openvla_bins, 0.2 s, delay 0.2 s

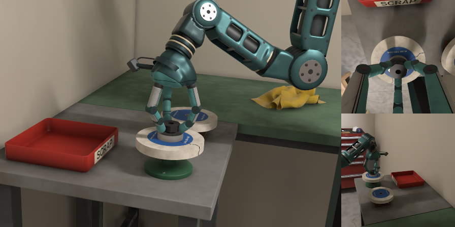R 0 23 986, -6 95 31, 74 -17 65, 33, tips 0 -25 152, 21 12 152, -22 13 151. Base. Camera 434, 6 -95 -31

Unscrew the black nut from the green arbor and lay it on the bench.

128 128 128 130 94 118 32 128 128 128 128 128 128 128 128 128 128 128 128
